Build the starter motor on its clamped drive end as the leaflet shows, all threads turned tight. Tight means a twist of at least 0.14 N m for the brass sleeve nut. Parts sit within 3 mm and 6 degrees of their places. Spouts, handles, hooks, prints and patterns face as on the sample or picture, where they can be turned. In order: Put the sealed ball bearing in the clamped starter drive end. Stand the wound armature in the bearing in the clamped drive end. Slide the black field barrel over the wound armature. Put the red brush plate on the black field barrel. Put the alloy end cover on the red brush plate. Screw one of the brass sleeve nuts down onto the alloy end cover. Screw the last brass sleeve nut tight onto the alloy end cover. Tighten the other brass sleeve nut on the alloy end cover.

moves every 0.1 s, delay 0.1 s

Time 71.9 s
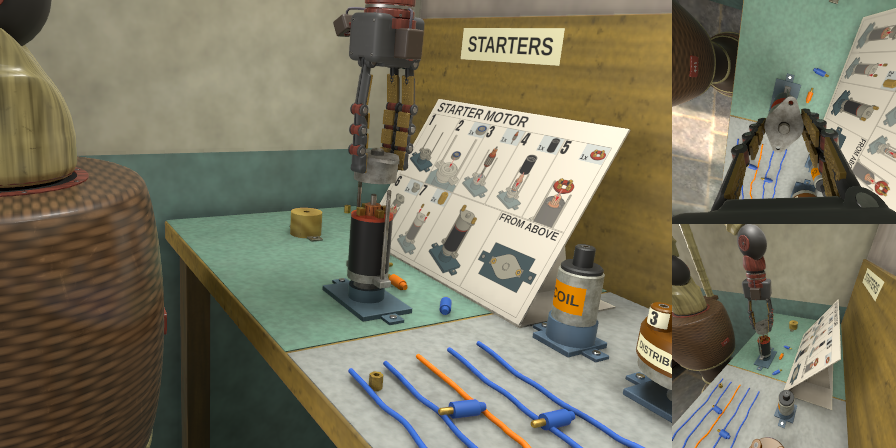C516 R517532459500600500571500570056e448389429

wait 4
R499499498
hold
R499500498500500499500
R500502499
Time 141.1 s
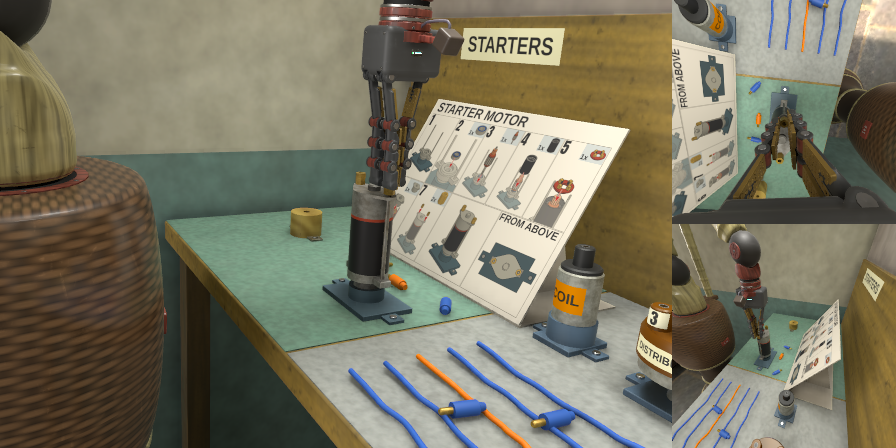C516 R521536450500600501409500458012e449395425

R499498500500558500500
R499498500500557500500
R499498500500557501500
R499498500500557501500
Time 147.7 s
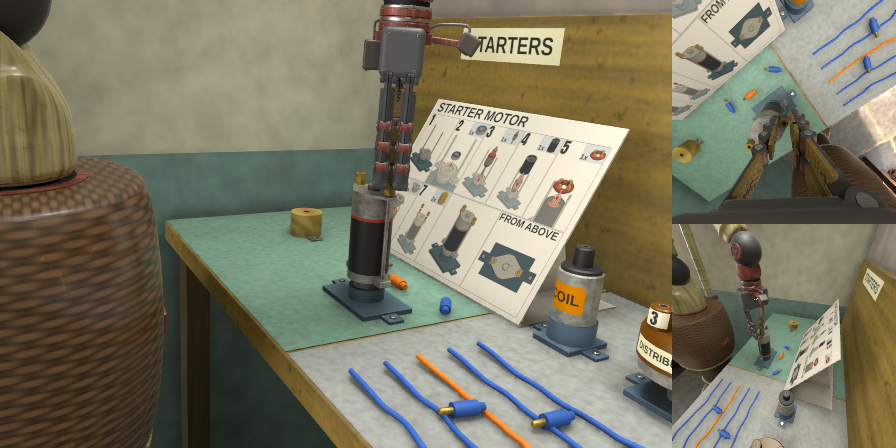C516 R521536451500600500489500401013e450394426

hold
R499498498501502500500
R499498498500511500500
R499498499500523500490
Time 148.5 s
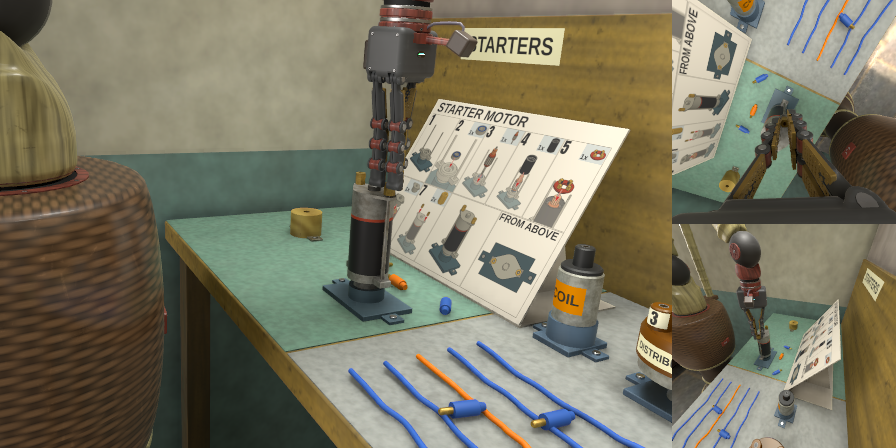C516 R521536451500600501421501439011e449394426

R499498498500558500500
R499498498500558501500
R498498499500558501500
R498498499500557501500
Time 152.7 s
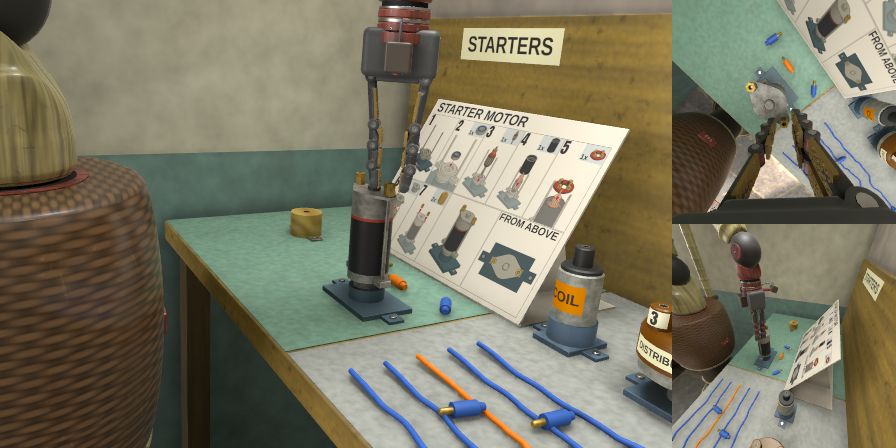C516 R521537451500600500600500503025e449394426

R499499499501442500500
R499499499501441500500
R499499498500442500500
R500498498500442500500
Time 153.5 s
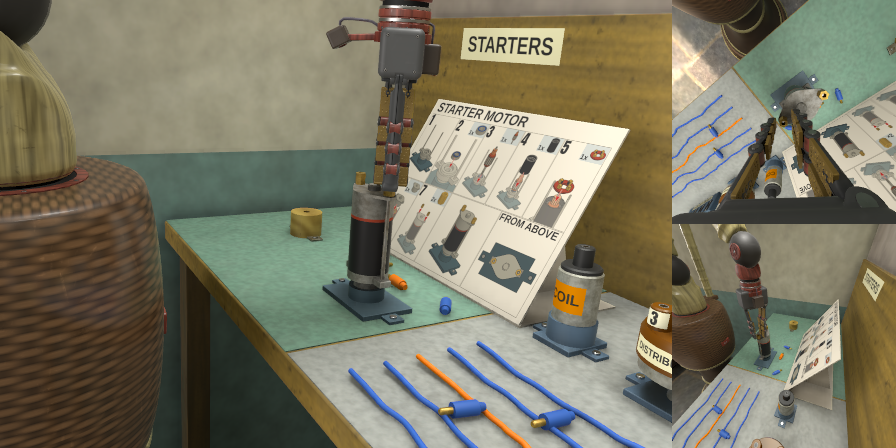C516 R521536451500600501480499598025e450394426

R499499499500441499500
R500498499500442499500
R499498499500442500500
R499499499500442500500
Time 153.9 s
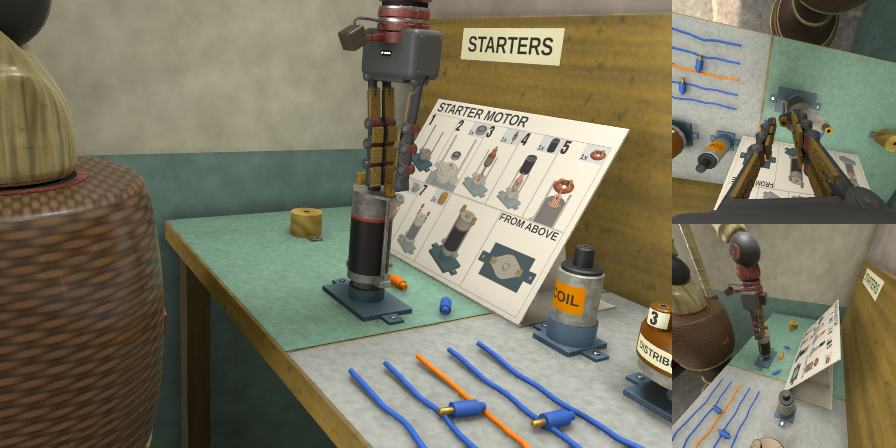C516 R521536451500600501420500560025e449394426

R499499499501442500500
R500499499501442500500
R500498499500442500500
R499499499500442499500
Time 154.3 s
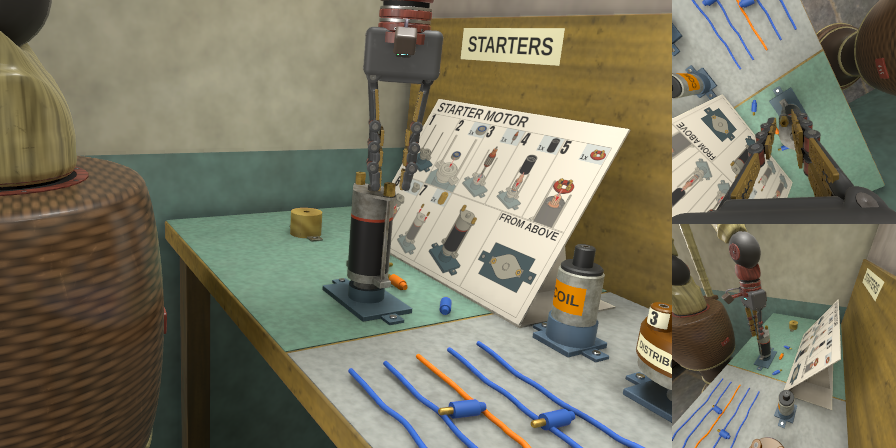C516 R521537451500600501404500472025e450394426

R499498500500441499500
R499498499500441500500
R500498499500442500500
R500499499501444500500
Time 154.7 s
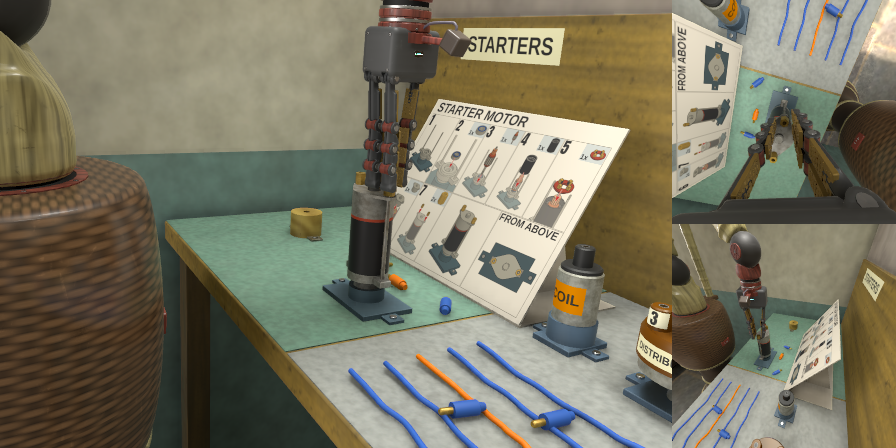C516 R521536451500600500455500411025e450394426

R499499500501453500500
R499499499500466500482
R499498499500481499500
R499498499500492499500
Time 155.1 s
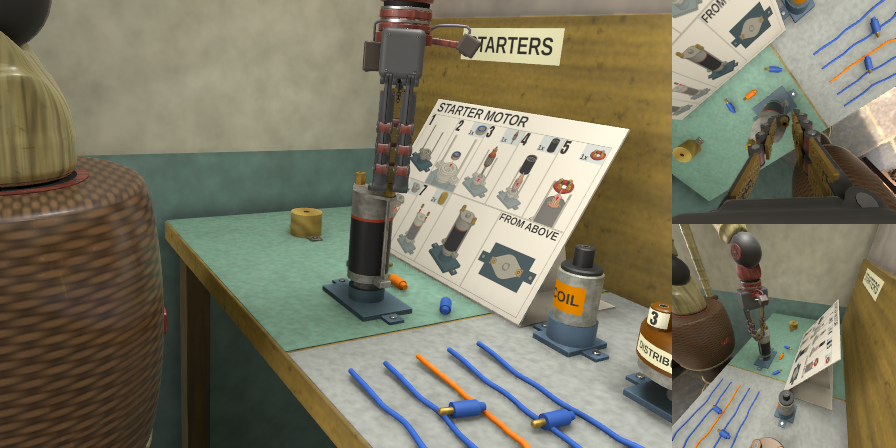C516 R521537451500600500495500400025e450394426

hold
Re501507500
hold
R500499499500502500500
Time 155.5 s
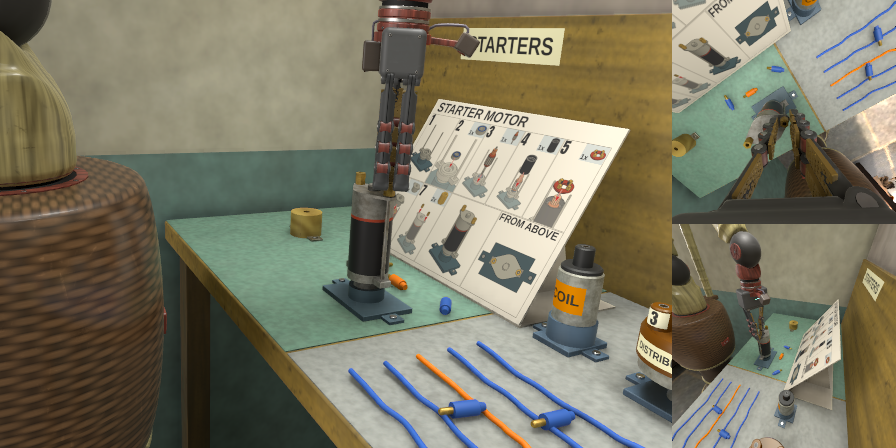C516 R521537450500600500496500400012e449395426

R500498500500512500500
R500498500500524500500
R500498499500539500500
R500498499500551500500
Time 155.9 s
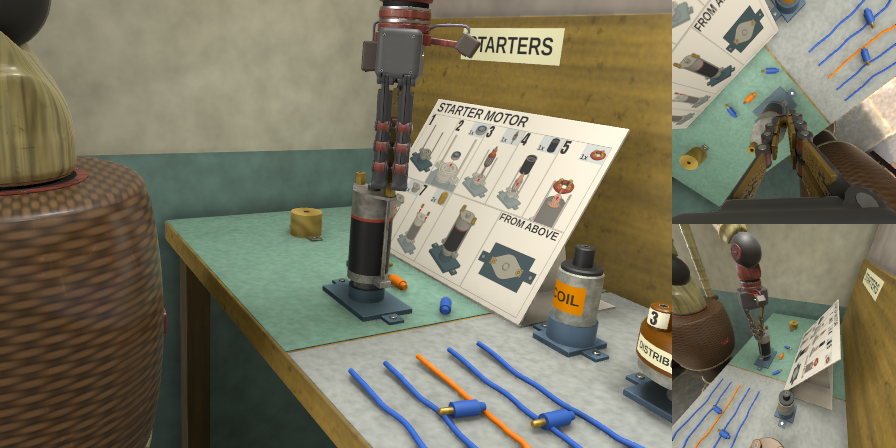C516 R521537451500600500466500406011e449395426

R500498499500557500500
R500498499500558500500
R499498499500558500500
R499498499500558500500
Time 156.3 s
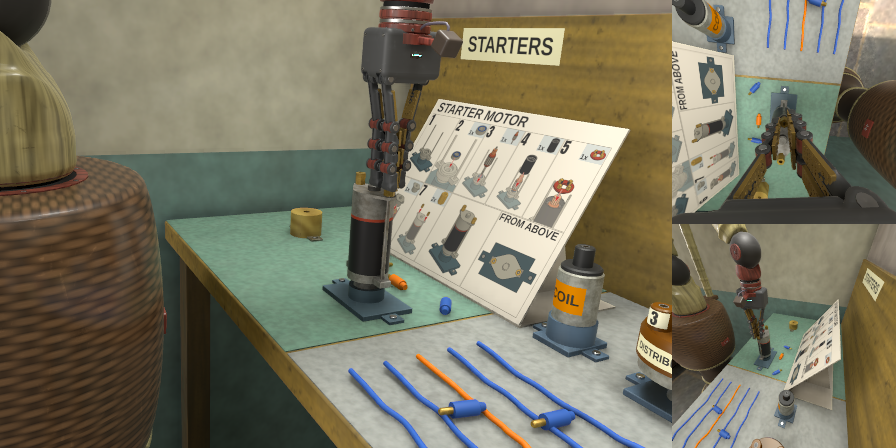C516 R521537450500600501408500460011e449395426

R499498499500558500500
R499498499500559500500
R499498499500559500500
R499498499500558500500
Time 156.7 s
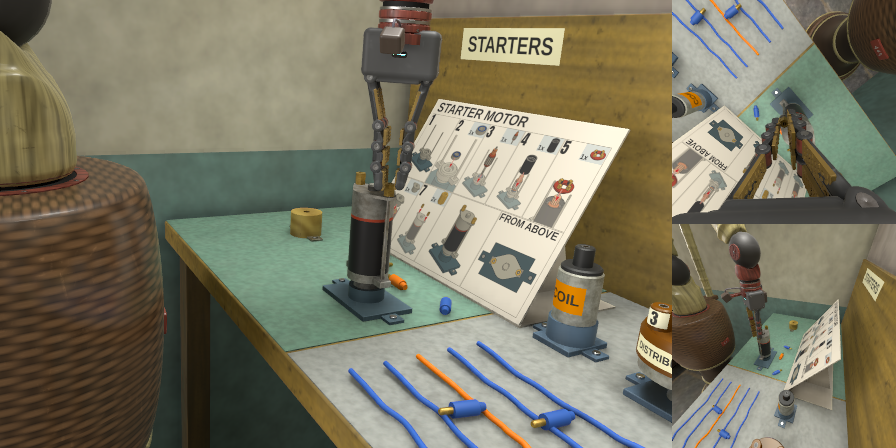C516 R521537450500600501409500540011e449395426

R499498499500558500500
R499498499500558500500
R499498500500558500500
R499498500500558501500
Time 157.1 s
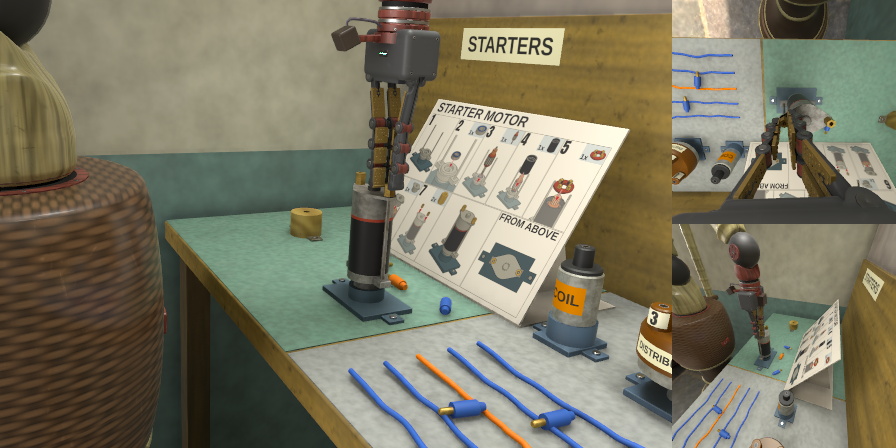C516 R521537450501600501477499597011e449394425

R499498500500559501500
R499498500500559500500
R499498500500558500500
R499498500500558500500
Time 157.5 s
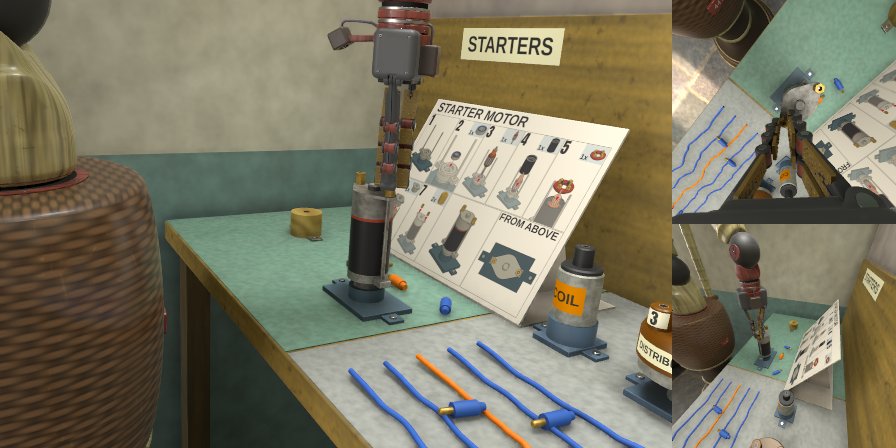C516 R521537450501600501547499588011e449394426

R499498500500558500500
R499498500500558500500
R499498500500558500500
R499498500500559500500
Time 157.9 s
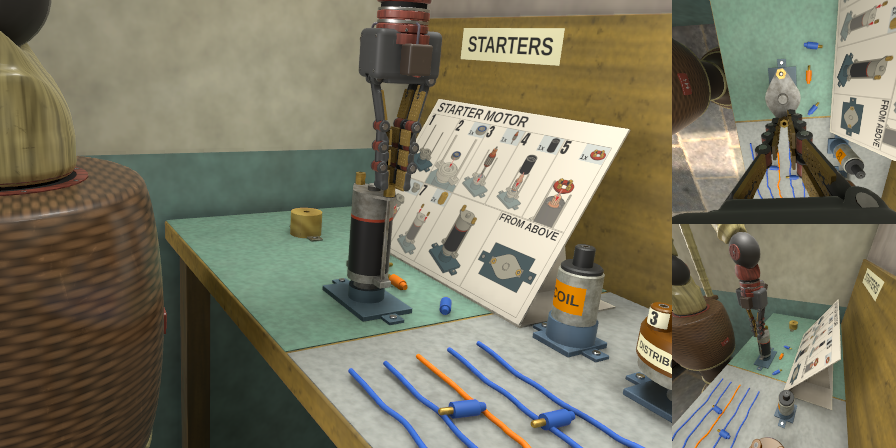C516 R521537450501600501597499526011e449394426

R500498500500559500500
R500498500500558501500
R500498500500558501500
R500498500500556500500
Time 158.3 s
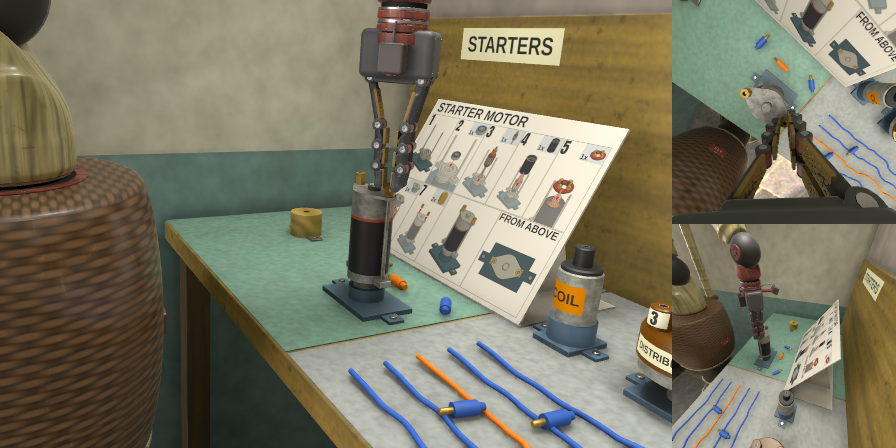C516 R521537451500600500579500438011e450395426

R500498500500547500500
R500498500500535500500
R500498500500519500500
R500498500500507500500
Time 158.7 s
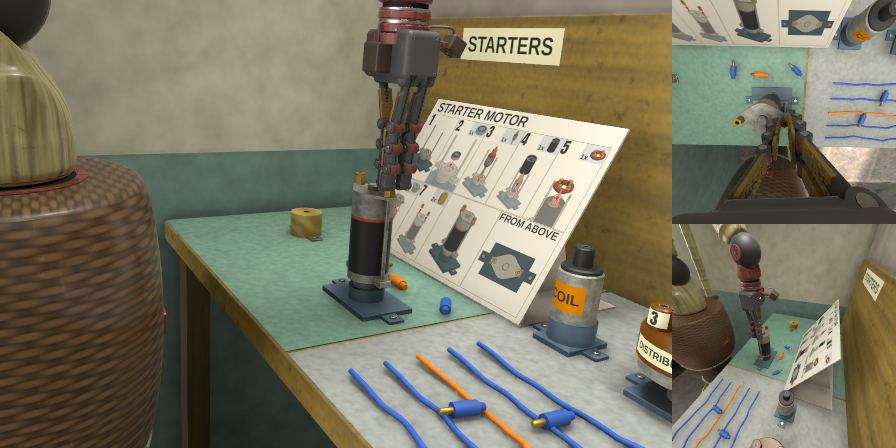C516 R521537451500600500547500412011e450395426

hold
hold
R500498500500500500514
hold
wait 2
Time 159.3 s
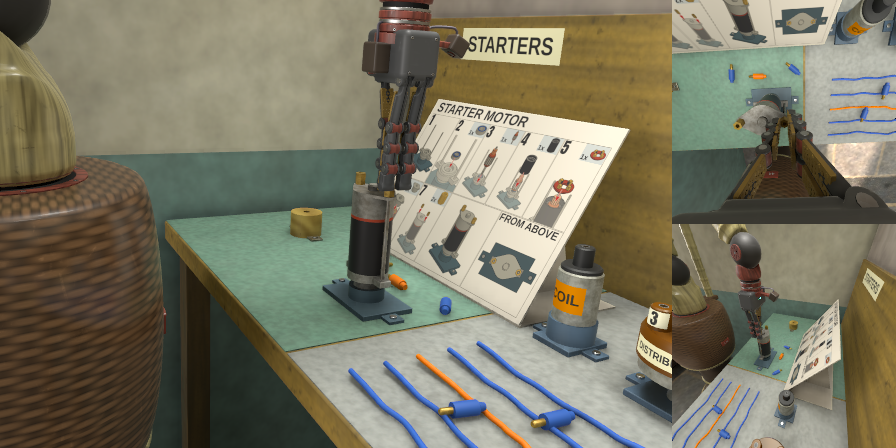C516 R521537451500600500546500411011e450395426

hold
R500498499500498500500
R499499499500488500500
R499499499500476499500
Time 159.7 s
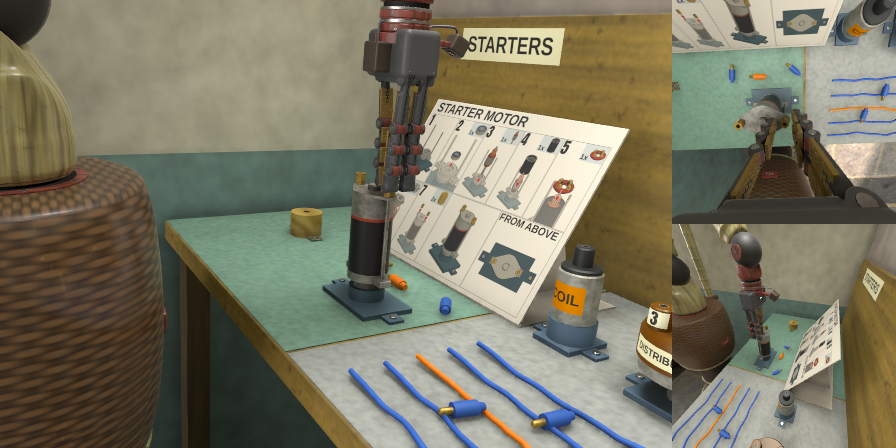C516 R521537451500600500551500414025e450395426

R498499499500461499500
R498499499500450500500
R498499499500444500500
R499498499501443500500
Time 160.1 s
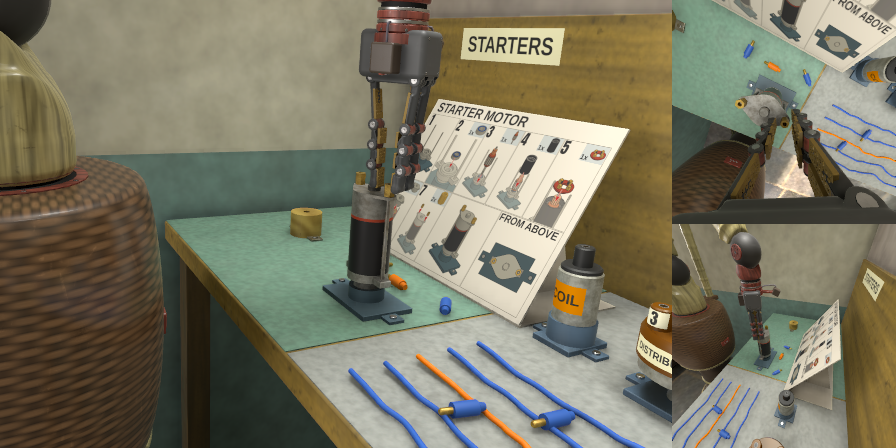C516 R521537451501600500593499462025e449394426

R499498498501443500500
R499499498500443500500
R499499498500443500500
R499499499500443500500
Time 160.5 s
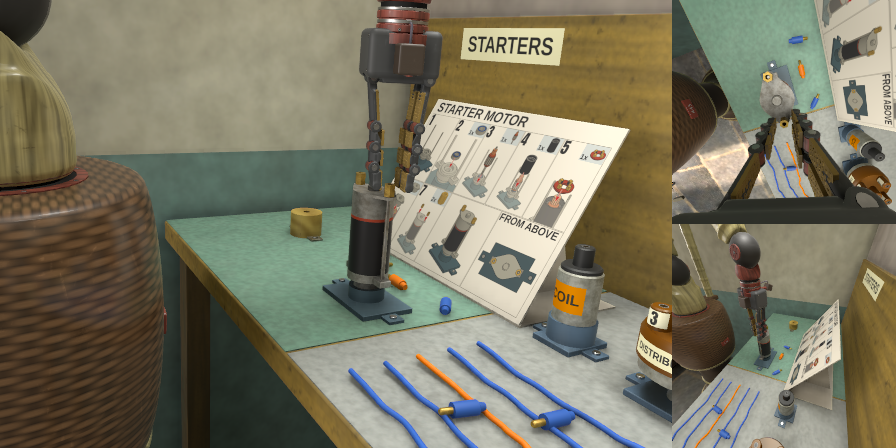C516 R521537451501600501587499549025e449394426

R499498499500443500500
R499498499500443500500
R499498498500443500500
R500499498500443500500
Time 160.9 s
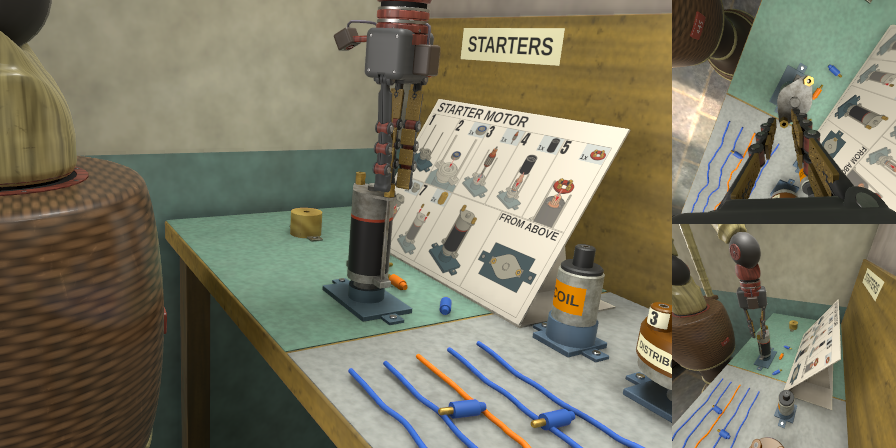C516 R521537450501600500534499594025e449394426

R500499498501443500500
R500499499501443500500
R500499499500443500500
R499499499500443499500
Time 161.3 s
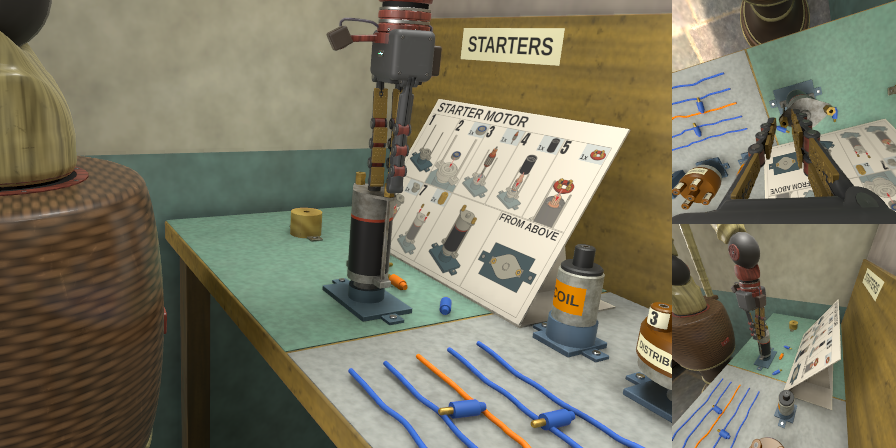C516 R521537450500600501456499590025e450394426

R499498499500443500500
R499498499500443500500
R500498499500443500500
R500499499501443500500
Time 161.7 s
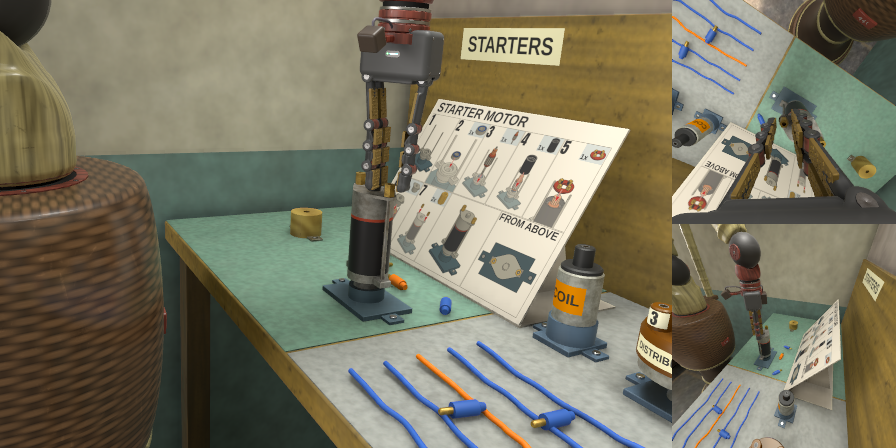C516 R521537450500600501405500530025e450394426

R500499500501443500500
R500499500500443499500
R500498500500443499500
R499498499500444500500
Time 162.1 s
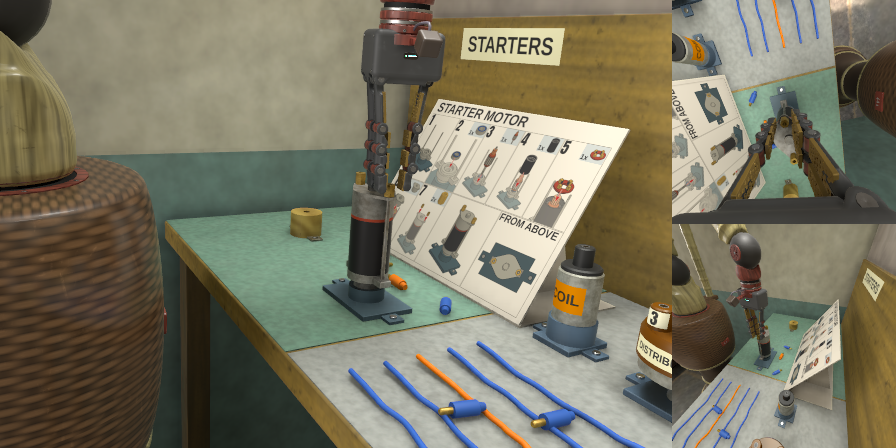C516 R521537451500600500412500452025e450395426

R499498499501454500500
R499499499501466500500
R499498499500482500500
R499499499500493500500
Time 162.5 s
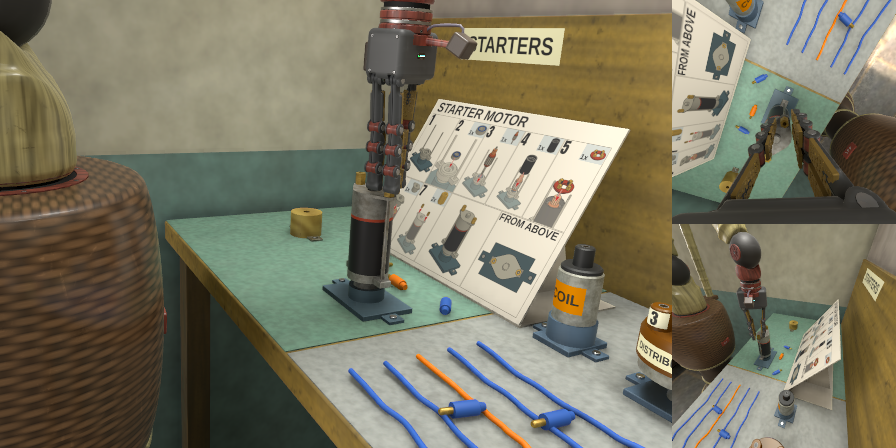C516 R521537450499600500446500416025e450395426

hold
hold
R500498499500498500482
R500498500500496500500
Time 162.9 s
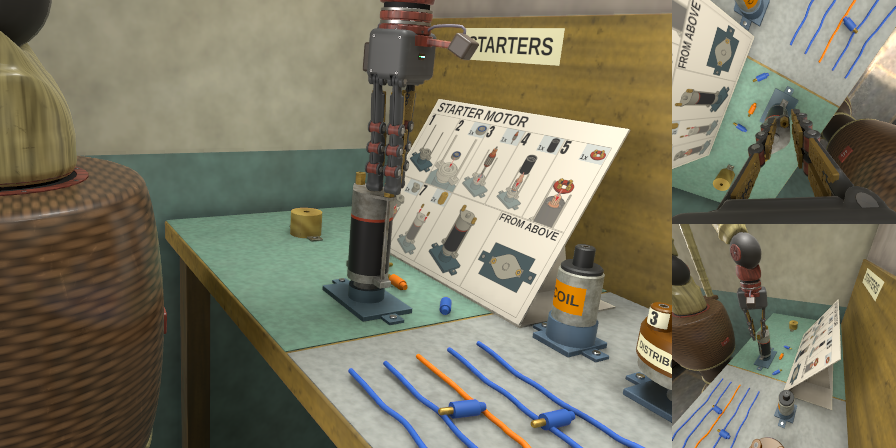C516 R521537451500600501448500415025e450395426

Re498504500
R499498499500498499500
R499498499
hold
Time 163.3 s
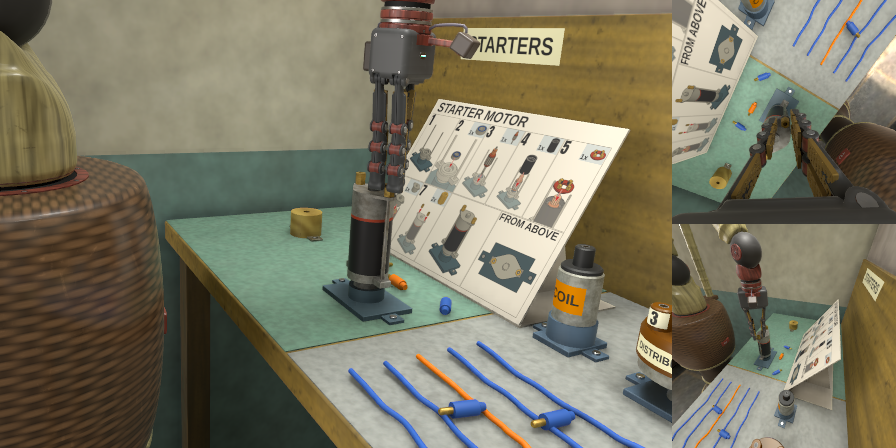C516 R521537451500600500451500413013e449395426

hold
R500499500500502500500
R500499500500511500500
R500498500500523500500
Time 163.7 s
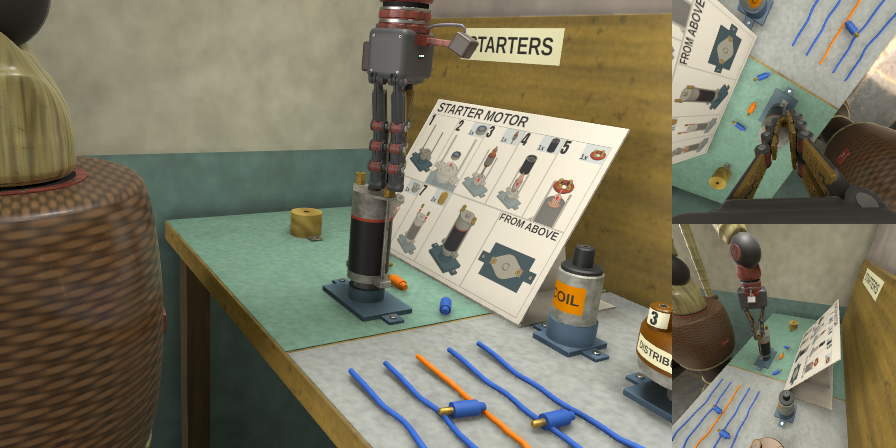C516 R521537451500600500443500418012e449395426

R500499499500538500500
R500499499500549500500
R500499499500555500500
R500499499500556500500
